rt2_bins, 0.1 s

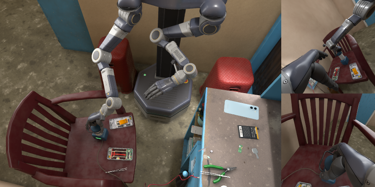R 623 -338 604, 51 0 -86, -1 -100 0, 52, tips 15 3 124, 15 95 126, 6 44 68, -10 41 61, -22 40 55. L 399 -19 762, 28 -41 -87, -50 70 -50, 96, tips 15 12 123, 21 -106 124, 4 -106 125, -13 -107 122, -28 -104 102. Camera 978 71 1768, -49 -14 -86, -21 98 -4

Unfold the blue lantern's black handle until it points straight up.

0 126 128 130 128 128 128 156 128 128 128 128 128 128 128 128 128 128 128 128 128 128 128 128 128 128 128 128 128 0 128 128 128 128 128 128 128 128 128 128 128 128 128 128 128
